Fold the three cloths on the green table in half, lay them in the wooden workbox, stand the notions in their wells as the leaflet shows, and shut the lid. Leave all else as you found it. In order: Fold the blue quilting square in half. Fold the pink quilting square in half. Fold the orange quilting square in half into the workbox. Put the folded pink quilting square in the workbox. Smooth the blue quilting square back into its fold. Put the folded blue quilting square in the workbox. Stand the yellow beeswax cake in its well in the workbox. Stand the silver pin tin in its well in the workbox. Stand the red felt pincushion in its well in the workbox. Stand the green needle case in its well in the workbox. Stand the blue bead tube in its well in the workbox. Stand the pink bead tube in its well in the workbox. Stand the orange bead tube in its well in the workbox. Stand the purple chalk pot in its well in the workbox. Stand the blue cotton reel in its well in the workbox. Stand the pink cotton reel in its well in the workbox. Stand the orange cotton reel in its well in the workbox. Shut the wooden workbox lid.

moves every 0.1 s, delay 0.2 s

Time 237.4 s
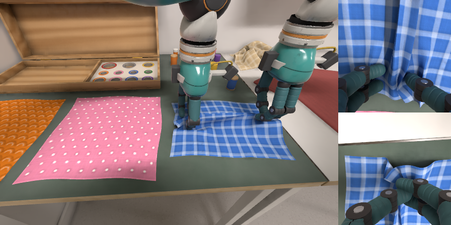C542 R556557317500600500506500400000t500511639i512510642m488517645e613461285 L517562316500600500506500400026t500522646i512480647m488478647e449482291 E497542

Lt500501499i500498500m500501499
Li500499500
hold
hold
Lt500500501
Lm500499501
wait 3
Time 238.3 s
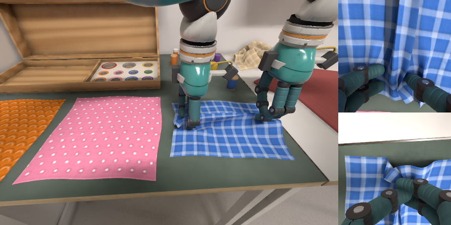C542 R556557317500600500506500400000t500512639i512510642m488517645e613461285 L517562316500600500506500400027t500523645i512479646m488479646e449482291 E497542

hold
Lt500499500
hold
hold
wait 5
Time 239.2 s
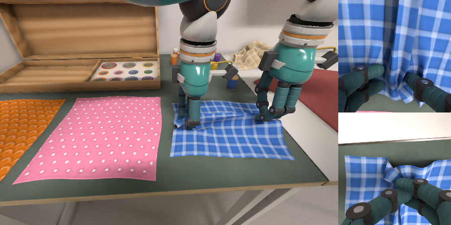C542 R556557317500600500506500400000t500511639i512509642m488517645e613461285 L517562316500600500506500400027t500522646i512479646m488479647e449482291 E497542

Lm500500499
hold
hold
hold
Lm500500501
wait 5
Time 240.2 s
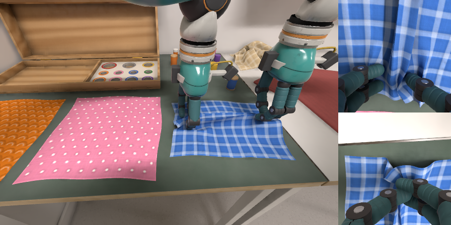C542 R556557317500600500506500400000t500511639i512509642m488517645e613461285 L517562316500600500506500400027t500522646i512479646m488479647e449482291 E497542

hold
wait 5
Lt500499499
Lm500500499
hold
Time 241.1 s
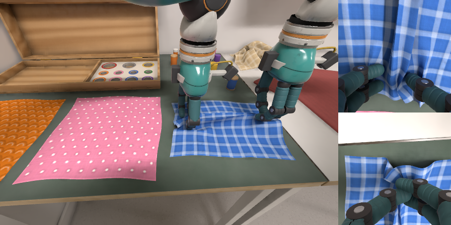C542 R556557317500600500506500400000t500511639i512509642m488517645e613461285 L517562316500600500506500400026t500522645i512479646m488479647e449482291 E497542

L500501500
Lt500501501
Lm500500501
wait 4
Li500499501
hold
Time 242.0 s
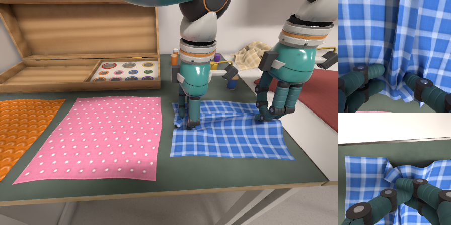C542 R556557317500600500506500400000t500511639i512509642m488517645e613461285 L517562316500600500506500400026t500522645i512479646m488479647e449482291 E497542

L500500500t500502500
L500498500i500499500
L499495500t500501500
L499492500
L500490500t500499500
L500490500
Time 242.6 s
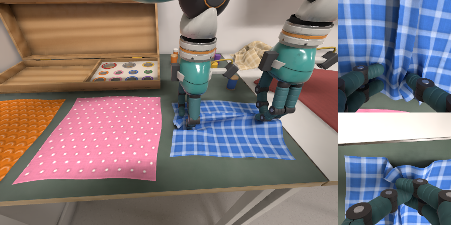C542 R556557317500600500506500400000t500512639i512509642m488517645e613461285 L516561316500600500506500400027t500523645i512478647m488479647e449481291 E497542

L500492500
L500493500
L500495500
hold
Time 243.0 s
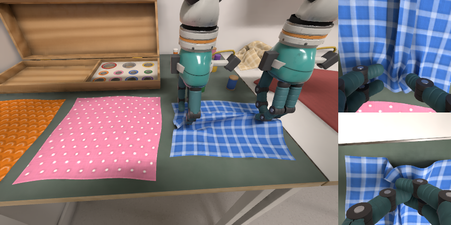C542 R556557317500600500506500400000t500511639i512509642m488517645e613461285 L516557316500600500506500400027t500522645i512478647m488479647e448479291 E497542

hold
hold
hold
hold
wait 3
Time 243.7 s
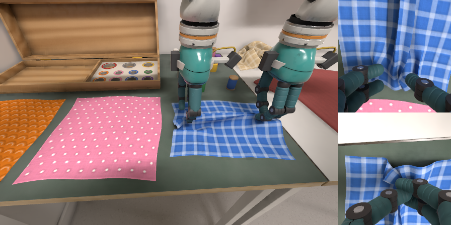C542 R556557317500600500506500400000t500511639i512509642m488517645e613461285 L516556316500600500506500400027t500522645i512478647m488479647e448479292 E497542

hold
hold
hold
hold
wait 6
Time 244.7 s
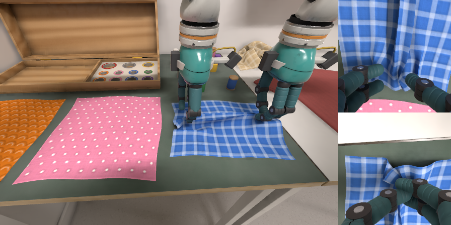C542 R556557317500600500506500400000t500511639i512509642m488517645e613461285 L516556316500600500506500400027t500522645i512478647m488479647e448479292 E497542

hold
hold
hold
hold
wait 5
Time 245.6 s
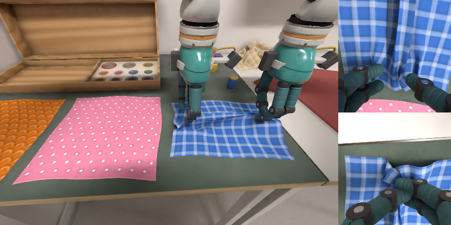C542 R556557317500600500506500400000t500511639i512509642m488517645e613461285 L516556316500600500506500400027t500522645i512478647m488479647e448479292 E497542

hold
hold
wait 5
Ri500494498
hold
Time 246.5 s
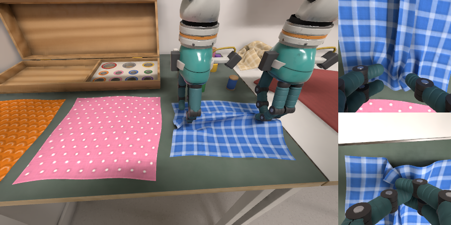C542 R556557317500600500506500400000t500511639i512509642m488516645e613461285 L516556316500600500506500400027t500522645i512478647m488479647e448479292 E497542

hold
Rm500486495
hold
hold
hold
Ri500494497
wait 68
L500502500t500504500i500496500m500496500
L501504500t500509500i500492500m500491500
L501505500t500508500
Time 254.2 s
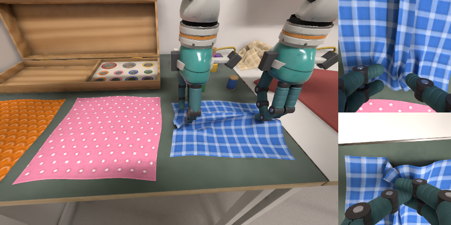C542 R556557317500600500506500400000t500512639i512508642m488516645e613461285 L516556316500600500506500400027t500522645i512478647m488479647e448479292 E497542

L501506499
L501507499
L502508499
L502507500
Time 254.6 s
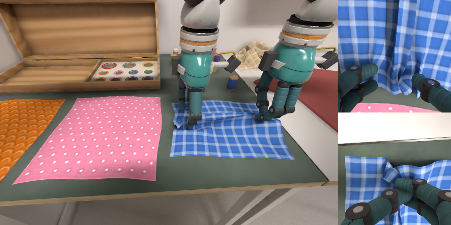C542 R556557317500600500506500400000t500512639i512508642m488516645e613461285 L517559316500600500506500400043t500531645i512471647m488470647e448480291 E497542

L501506500
L500506500
L501505500
L500504500500500500500
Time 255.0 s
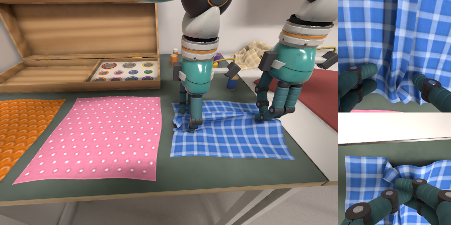C542 R556557317500600500506500400000t500512639i512508642m488516645e613461285 L517561316500600500506500400044t500531645i512471646m488470647e449482291 E497542

L500501500i500499500
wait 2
Lt500495500i500504500m500505500
hold
Lt500495500i500505500m500505500
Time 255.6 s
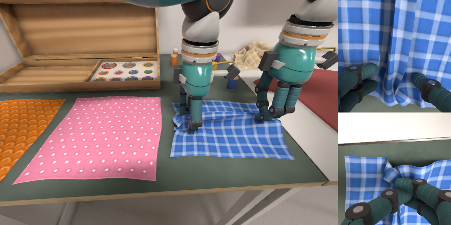C542 R556557317500600500506500400000t500512639i512508642m488516645e613461285 L517562315500600500506500400044t500531645i512471646m488470647e450483291 E497542

Lt500495500i500505500m500506500
Lt500495500i500504500
Lt500495500i500504500m500506499
Lt500495500i500504500m500506499
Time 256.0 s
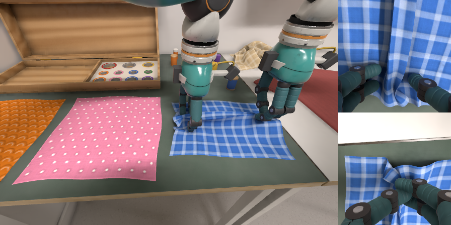C542 R556557317500600500506500400000t500512639i512508642m488516645e613461285 L517562316500600500506500400034t500525645i512476646m488473647e450483291 E497542

Lt500495500i500504500m500506499
Lt500495500i500504500m500505500
Lt500495500i500505500m500504500
Lt500495500i500505500m500504500
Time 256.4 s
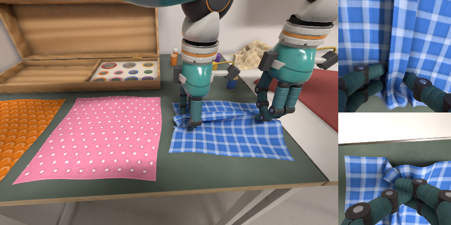C542 R556557317500600500506500400000t500512639i512508642m488516645e613461285 L517562315500600500506500400023t500519645i512480646m488479646e450483291 E497542

Lt500495500i500505500m500505500
Lt500495500i500506500
Lt500495500m500504500
Lt500495500i500502499m500505500
